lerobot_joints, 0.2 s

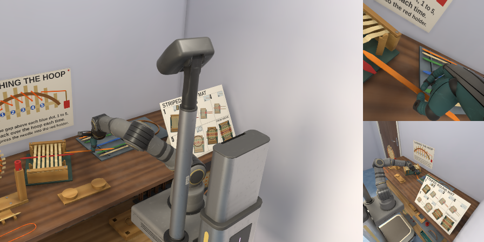R joints -77 47 -73 103 41 36 27, 533 141 56, 1 14 -99, 87 -49 -7, 0, tips 14 29 90, 16 47 91, 5 34 54. Torso joints 446. Base. Camera -763 869 990, 64 -62 -46, -67 -74 8
{"j1.pos": -77.1, "j2.pos": 47.2, "j3.pos": -73.0, "j4.pos": 102.7, "j5.pos": 40.9, "j6.pos": 35.6, "j7.pos": 26.6, "grip.pos": 0, "thumb_x.pos": 14.3, "thumb_y.pos": 28.8, "thumb_z.pos": 90.1, "index_x.pos": 15.9, "index_y.pos": 47.2, "index_z.pos": 91.4, "middle_x.pos": 4.7, "middle_y.pos": 34.1, "middle_z.pos": 53.5, "t1.pos": 446.2, "forward.pos": 0.0, "left.pos": 0.0, "turn_left.pos": 0.0}

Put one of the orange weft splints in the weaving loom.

{"j1.pos": -76.5, "j2.pos": 48.5, "j3.pos": -72.3, "j4.pos": 100.7, "j5.pos": 41.1, "j6.pos": 36.5, "j7.pos": 27.9, "grip.pos": 0, "thumb_x.pos": 14.9, "thumb_y.pos": 33.4, "thumb_z.pos": 88.1, "index_x.pos": 16.1, "index_y.pos": 43.6, "index_z.pos": 89.3, "middle_x.pos": 4.6, "middle_y.pos": 34.1, "middle_z.pos": 53.6, "t1.pos": 446.2, "forward.pos": 0.1, "left.pos": 0.2, "turn_left.pos": 0.0}
